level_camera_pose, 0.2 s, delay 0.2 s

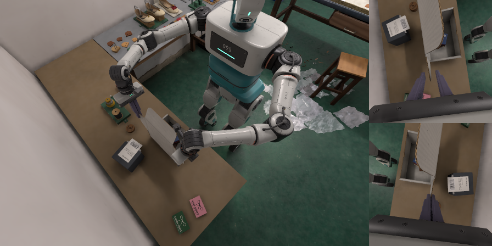R -279 806 483, 7 98 -19, -72 -8 -69, 2. L -53 806 248, -20 98 8, 72 9 69, 34. Base. Camera 990, -5 88 47, 100 5 0
R430701371507598481428492431002 L487702312480598508572509569034 B500500500

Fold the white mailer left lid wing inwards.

R430701371507598481428492431000 L487702312480598508572509569000
